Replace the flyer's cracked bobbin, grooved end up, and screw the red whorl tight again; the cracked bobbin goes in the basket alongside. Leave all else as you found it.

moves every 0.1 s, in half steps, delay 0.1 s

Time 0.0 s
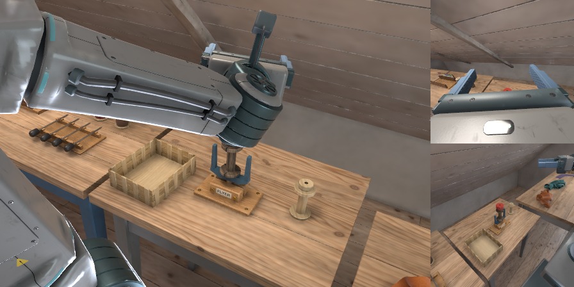C533 R516561409510508599599510489110e437528311

hold
R499506504496500493500
R499512513487500480500
R499522523477498464500
R501530531470496451500
R500536537467492444500
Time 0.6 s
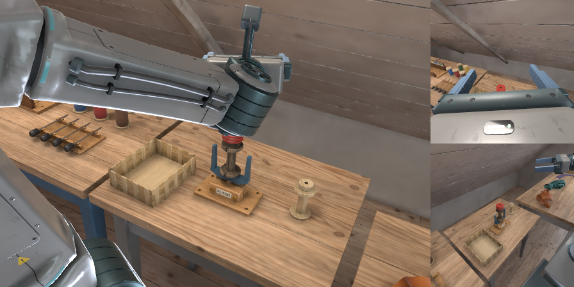C533 R516565412512517598599490490110e437528311

R498536537464488443500
R498538537462484441500
R500538537460480442500
R501538539458478444500
R498538537459476448500
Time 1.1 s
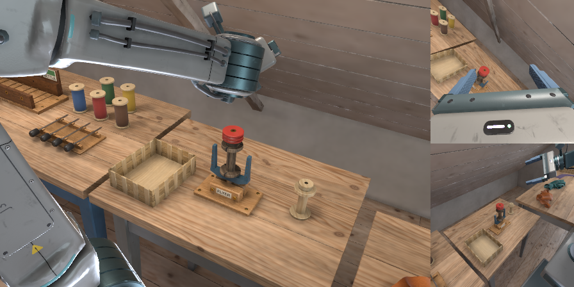C533 R516574423515543589580442515110e441526316

R496538536460470450500
R498538535458466452500
R498538537459464454500
R498538537459462456500
R498538535459458458500
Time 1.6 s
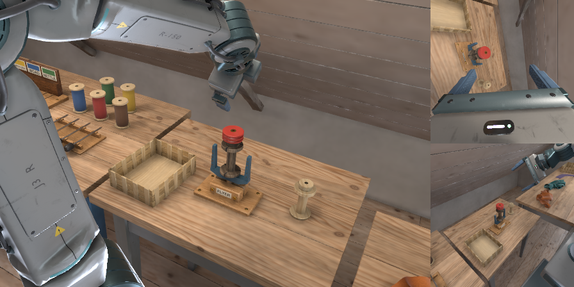C533 R515585433516567572538428558110e449523325

R498536535458454462500
R498536535459452466500
R498536535460450468500
R496538536459446473500
R496536536460444476500
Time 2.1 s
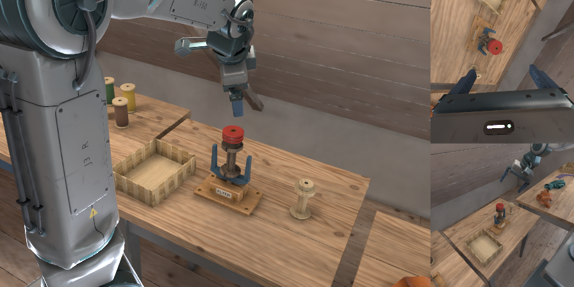C533 R515594442514586550484452587110e463522337

R498536535461442480500
R498534535463442484500
R496536536464440488500
R494536536463438492500
R496534534467438497500
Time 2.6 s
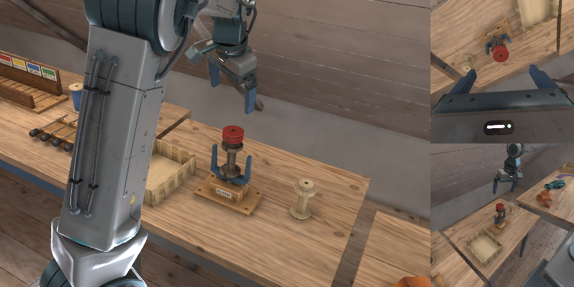C533 R514604452508597523434488574110e482526354

R497532533469440501500e564546573
R496526528474450504500
R497520521481462505500
R496512511488476503500
hold
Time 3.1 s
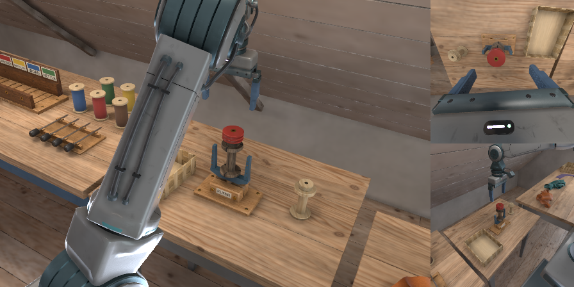C533 R513611459500600501408500538110e496537372

hold
R500500500500504500464
R500506500500526500500
R502510500500554500500
R503516497500582500500
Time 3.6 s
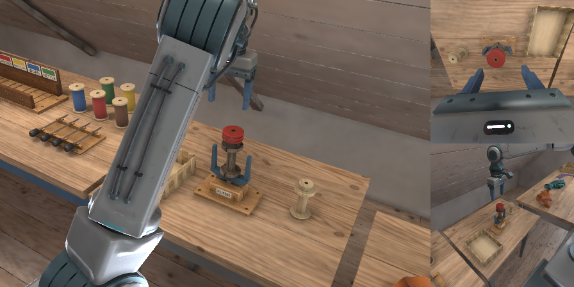C533 R513612459500600500412500548074e497538374

R507518496502602500500
R507520496502610500500
R505520495500612500500
R505522495500612502500
R505522497502612500500e489500505
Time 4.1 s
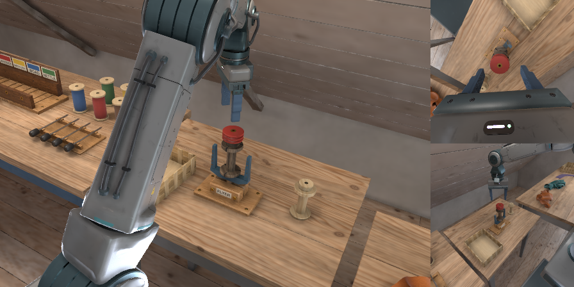C533 R514617458500600499487501599074e492537376

R507522494500612500500e491500506
R507522496500612500500
R505524497500612500500
R503524497502612500500
R503526497502612500500
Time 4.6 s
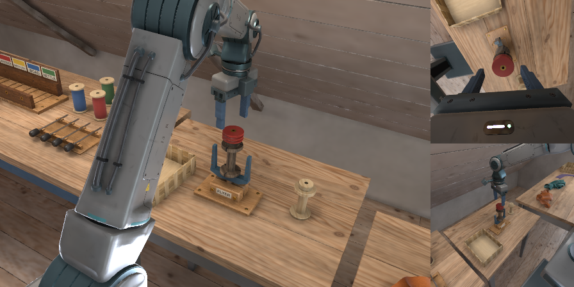C533 R516623457500600500578500563074e488537378

R503526497500610500500
R501522498500592500500
R502520500500574500500
R502518500500566500500
R502518500500558500500e455508527
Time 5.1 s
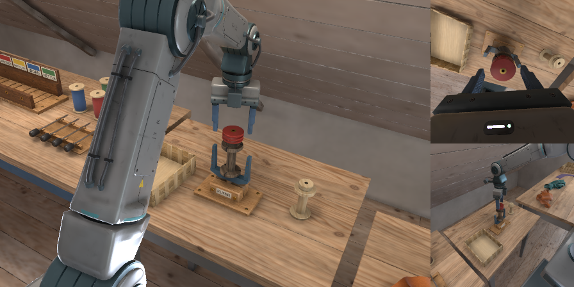C533 R516629457500600500599500484074e484538381

R500516498500550500500e421512541
R496512501500544500500e408520548
R500508500500530498500e433520538
R504502499500514498500e467510518
hold
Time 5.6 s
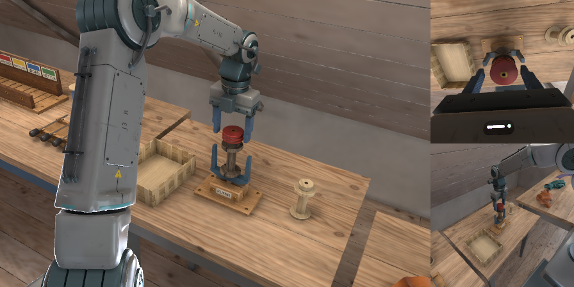C533 R516633457500600500585500448074e468542390

hold
hold
R502502500
R504502499e493504506
Re493504506
hold
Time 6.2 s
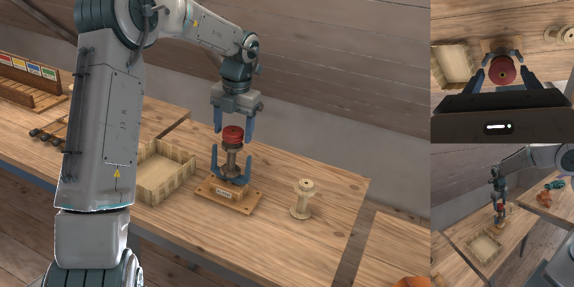C533 R517633457500600500585500447074e466542391

hold
hold
hold
R500500500500500500460
R500500500500500500460
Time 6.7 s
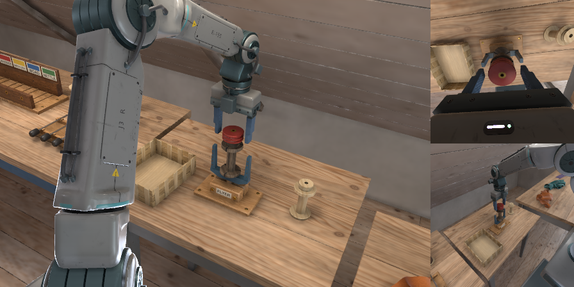C533 R517633457500600500585500447072e466543392

R500500500500500500460
R500500500500500500490
R500500500500476500490
R500500500500432500490
R500500500500400500500
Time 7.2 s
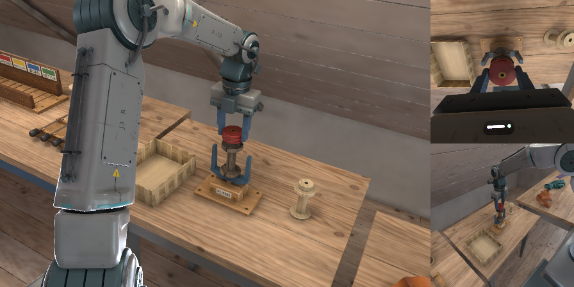C533 R517633457500600500591500458053e466542392

R500498500500388500500
R500498500500388500500
R500498500500388500500
R500498500500388500500
R500498500498388500500
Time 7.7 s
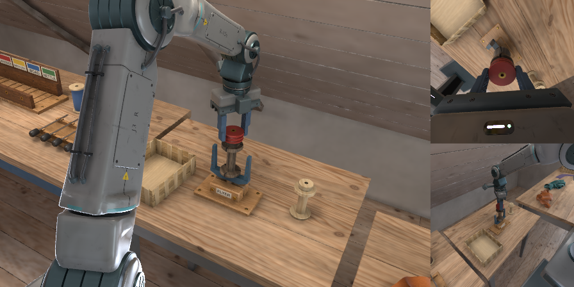C533 R517633457500600500584500554053e473540388

R500498500498388500500
R500498500500388500500
R500498500500388500500
R500498500498388500500
R500498500498388500500
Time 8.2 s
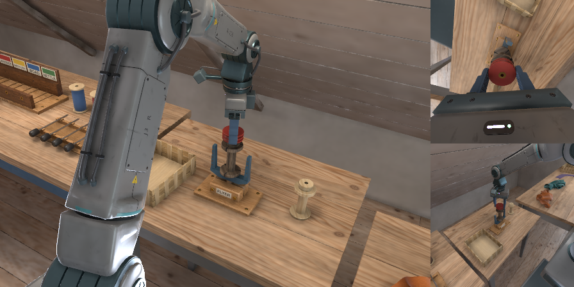C533 R517633457500600500498500600053e479539385

R500498500498388500500
R500498500498390500500
R500498498498390500500
R500498498500388498500
R500498498500388498500
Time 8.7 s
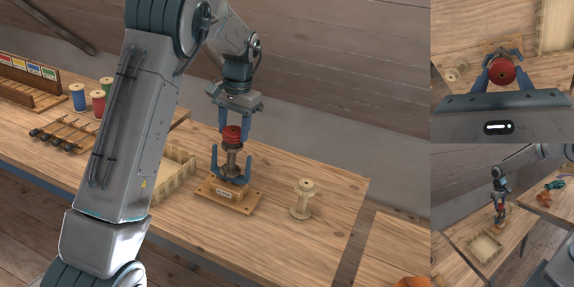C533 R517633457500600500414499551053e485539382

R500498498498388499500
R500498498498388499500
R500498498500388498500
R500498500500388498500
R500498500500388498500
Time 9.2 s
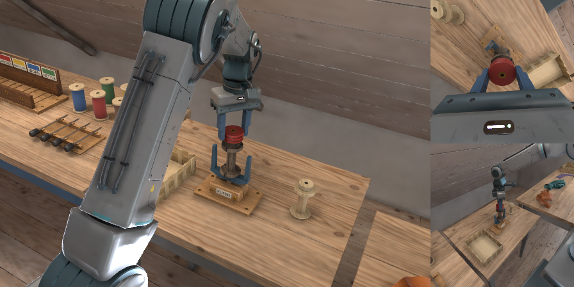C533 R517633457500600500412500453053e491539380

R502498500500390500500
R502498500500390500500
R502498500500388500500
R502498500500388500500
R502498500500388498500
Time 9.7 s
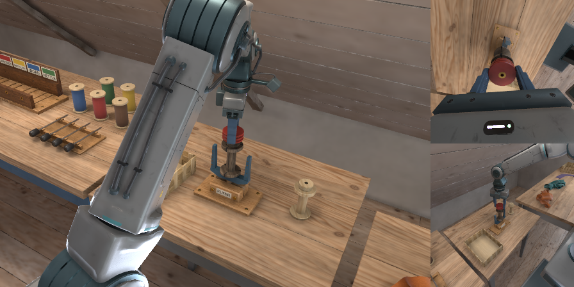C533 R516633457500600500493500400053e498541377

R502498500500388498500
R502498501500388500500
R502498501500388500500
R500498502500390500500
R500498502500414500500
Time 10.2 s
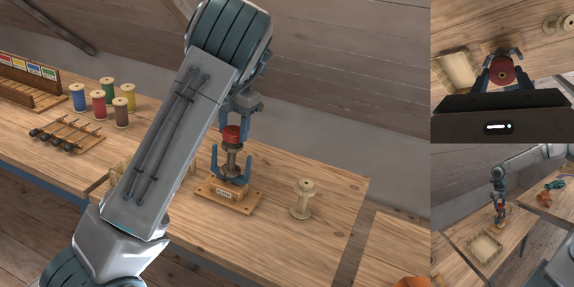C533 R516633456500600500581500442053e505543375

R500498502500456500500
hold
hold
R502498501500504500511
R502498501500514500500
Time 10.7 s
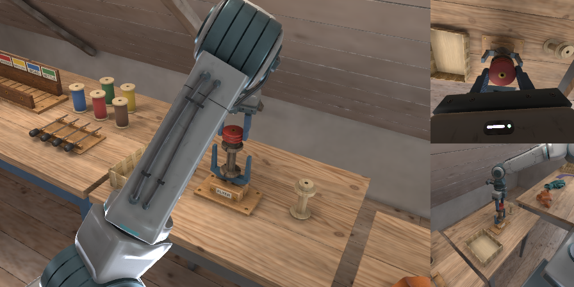C533 R516633456500600500595500468053e509545374

R500500500500550500500
R498502500500588500500
R498500500500608500500
R500500500500612500500
R500500498500612500500
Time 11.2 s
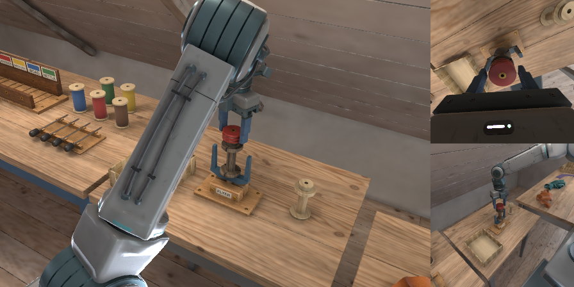C533 R517633457500600500556500417064e504543376

R500500498500610500500
R500500500500610500500
R500498500500612500500
R500500500500612500500
R500500500500610500500
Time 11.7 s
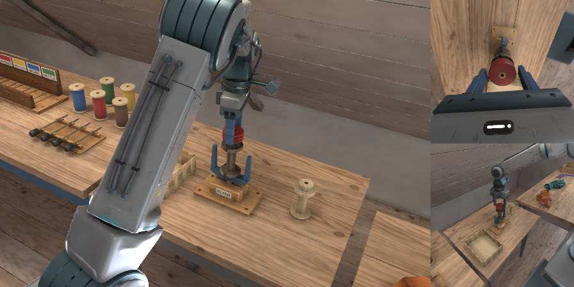C533 R517633457500600500459500409064e497540378

R500500500500610500500
R500498500500610500500
R500500498500612500500
R500500500500612500500
R500500500500610500500
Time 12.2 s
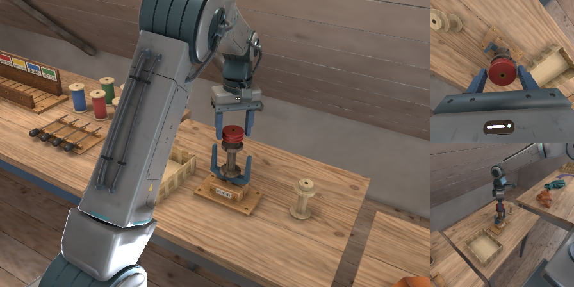C533 R517633457500600500401500486064e490539380

R500500500500610500500
R500500500500610500500
R500500500500612500500
R500500500500612500500
R500500498500610500500
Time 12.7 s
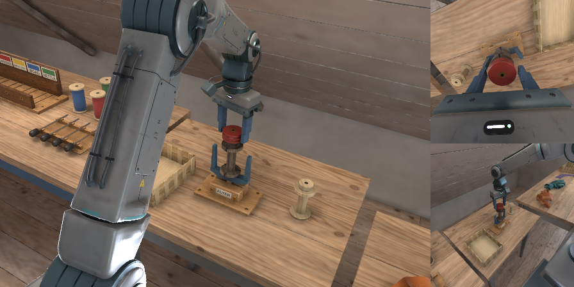C533 R517633457500600500436500577064e484539383

R500500498500610500500
R500500500500610500500
R500500500500612500500
R500500500500612500500
R500500500502610500500
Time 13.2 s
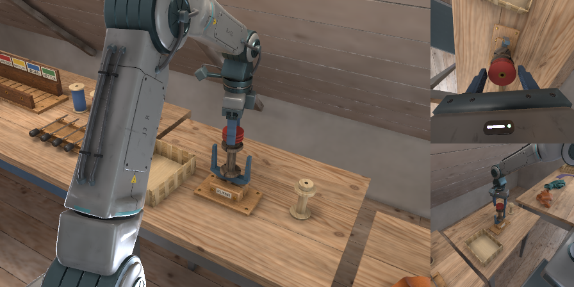C533 R517633457500600500531500595064e478539385

R500500500502610500500
R500500500500610500500
R500500500500610500500
R500500500500612500500
R500500498500612500500
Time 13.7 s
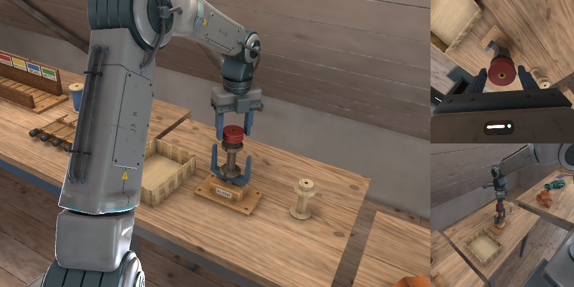C533 R517633457500600500597500525064e472540388

R500500500500610500500
R500500500500602500500e467512518
R500500500500566500500
R498500500500526498500
hold
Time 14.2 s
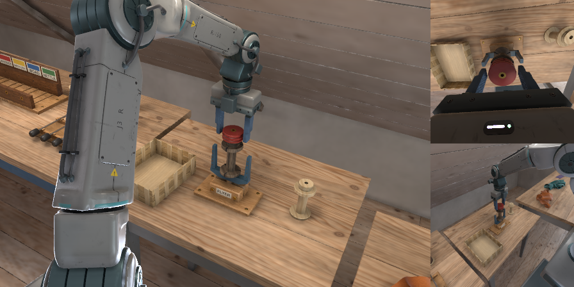C533 R517633457500600500585500448064e465543392

hold
R502500500500496500460
R502500500500486502460
R500500500500450502460
R500500500500412500490
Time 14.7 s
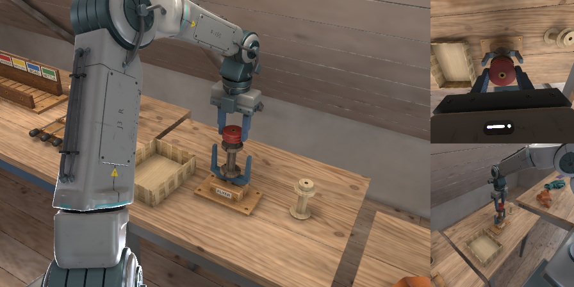C533 R517633457500600500589500454051e465543392

R500500500500392500490
R500500500498388500490
R500500500500388500500
R500500500500390500500
R500500500498390500500
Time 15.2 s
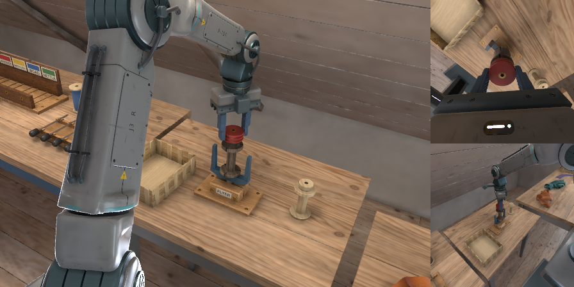C533 R517633457500600500588500548051e472540388

R500500500500388500500
R500500500500388500500
R500498500498390500500
R500498500498390500500
R500500500500388500500
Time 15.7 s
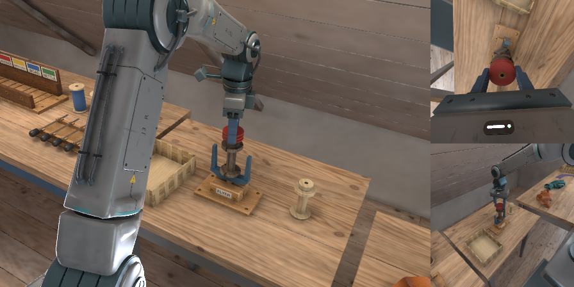C533 R517633457500600500506500600051e478539385

R500500500500388500500
R500500500498388500500
R500498500498390500500
R500498500500390498500
R500498500500388498500
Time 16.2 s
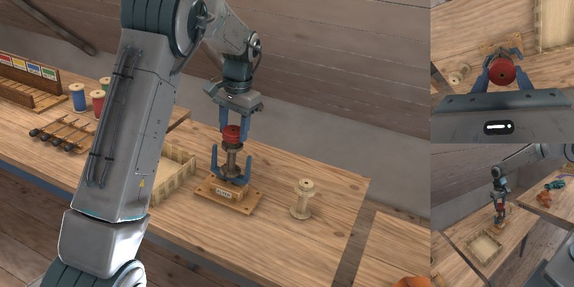C533 R517633457500600500419500558051e484539383

R500498498500388498500
R500498498500390498500
R500498500500390498500
R500498500500388498500
R500498500500388498500
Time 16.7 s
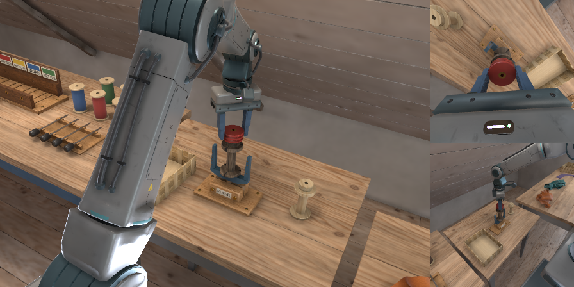C533 R517633457500600500408500462051e490539380

R500498500500388498500
R500498500500390500500
R500498500500390500500
R500498500500390500500
R500498500500388500500
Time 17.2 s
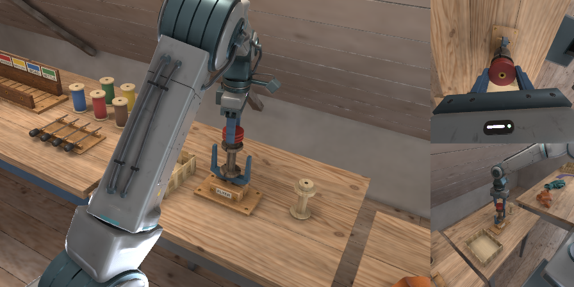C533 R516632457500600500483500401051e496540378

R500498500500388500500
R500498500500388500500
R500498500500390500500
R500498500500390500500
R500498500500396500500
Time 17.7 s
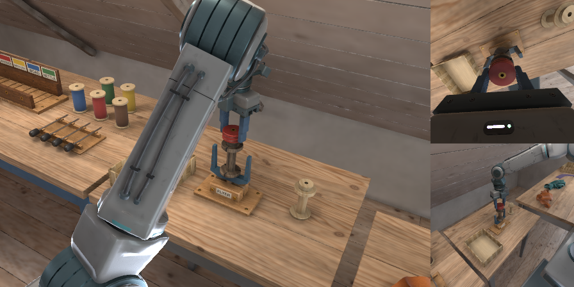C533 R516632457500600500575500434051e504542376

R500498500500434500500
R500498500500476500500
hold
hold
R500498500500502500512
R500498500500512500500
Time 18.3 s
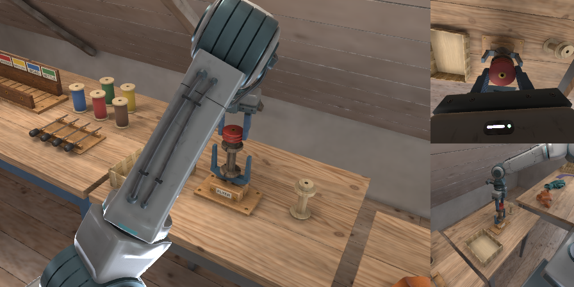C533 R517632457500600500595500468051e508544374

R500500500500550500500
R500502500500588500500
R500500500500608500500
R500500500500610500500
R500500500500612500500
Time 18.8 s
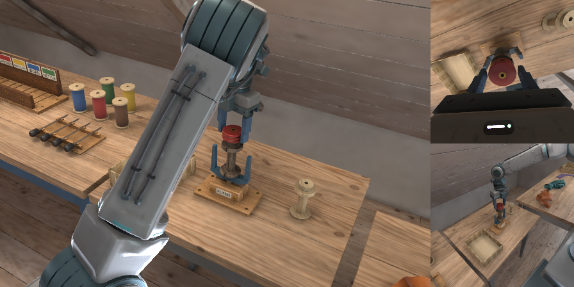C533 R517632457500600500564500424063e503542376

R500500498500612500500
R500498498500610500500
R500500500500610500500
R500502500500610500500
R500500500500612500500
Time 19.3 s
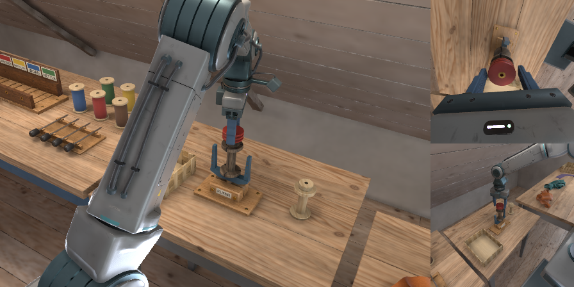C533 R516632457500600500469500405063e496540378

R500498500500612500500
R500498500500610500500
R500500500500610500500
R500500498500610500500
R500500500500612500500
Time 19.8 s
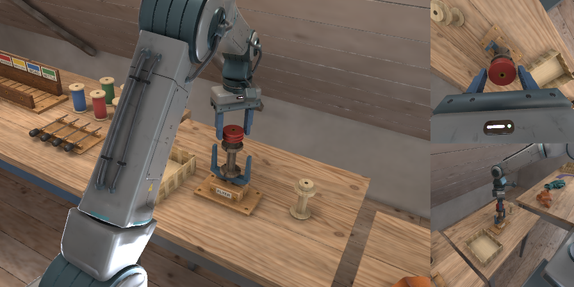C533 R516632457500600500403500476063e490539380

R500500500500612500500
R500500500500610500500
R500500500500610500500
R502500500500612500500
R500500500500612500500
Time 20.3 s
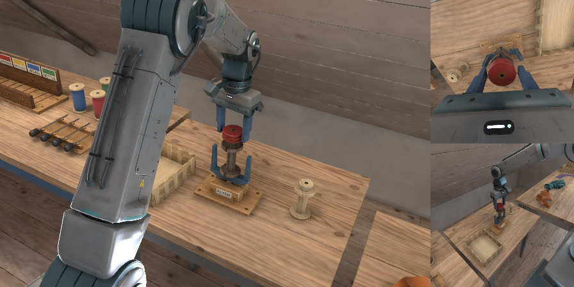C533 R516632457500600500428500569063e484539383

R500500498500610500500
R500500498500610500500
R500500500500610500500
R500500500500612500500
R500500500500612500500
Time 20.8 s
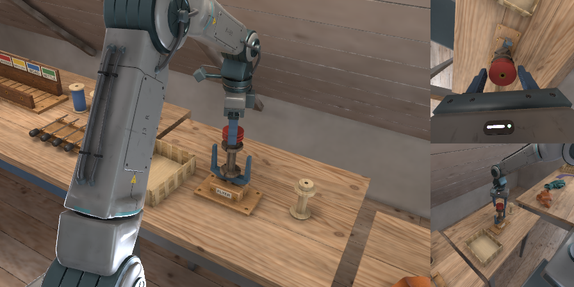C533 R516632457500600500521500598063e478539386

R500500500502610500500
R500500500502610500500
R500500498500610500500
R502500500500612500500
R502500500500612500500
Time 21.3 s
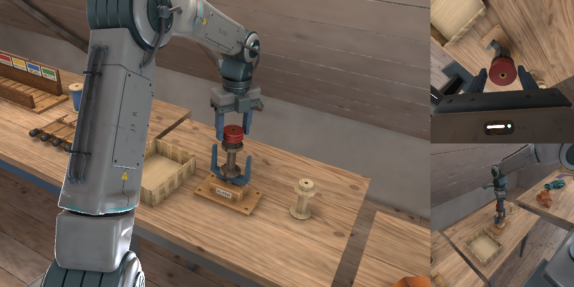C533 R516632457500600500594500534063e472540388

R500500500500610500500
R498500500500602500500e464516521
R498500500500566500500
hold
R503498497500504500500
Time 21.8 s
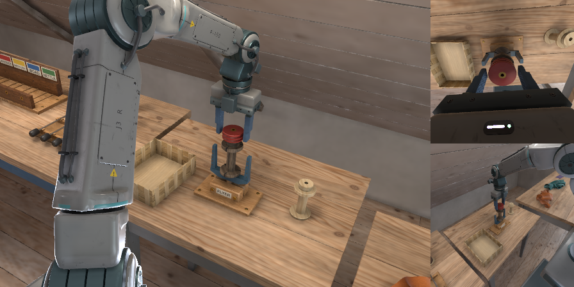C533 R516632457500600500586500449063e464543392

hold
R500500500500498498460
R500500500500496500460
R500500500500486500460
R500500500500450500490
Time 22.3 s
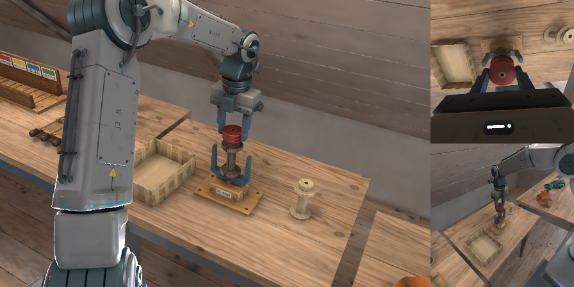C533 R517632457500600500586500448053e464543392

R500500500500412500490
R500500500500394500490
R500500500500390500500
R500500500500388500500
R498500500500388500500
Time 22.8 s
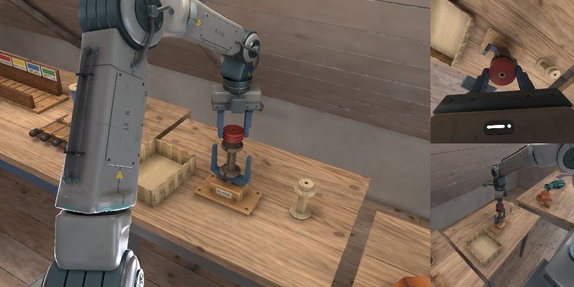C533 R517632457500600500598500519053e469541389

R498500500500390500500
R498500500500390500500
R498500500500388500500
R498500500500388500500
R498500500500390500500
